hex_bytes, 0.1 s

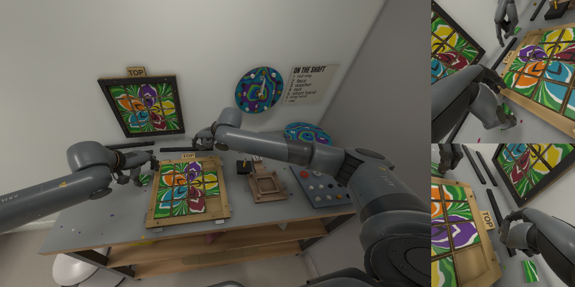R -41 495 477, 1 100 0, -73 1 68, 0, tips 35 77 94, 30 110 121, 6 40 64, -13 37 59. L -248 487 344, 0 100 0, -41 0 -91, 59, tips 17 -9 124, 27 -85 125, 6 -84 125, -13 -40 66. Base. Camera 547, 0 69 72, 100 0 0

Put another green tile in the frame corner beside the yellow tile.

800800800800800800FFF80080080080080080080080080080080080078B7FE8107FB7F5714629800800800800800800800800800800800800800800800
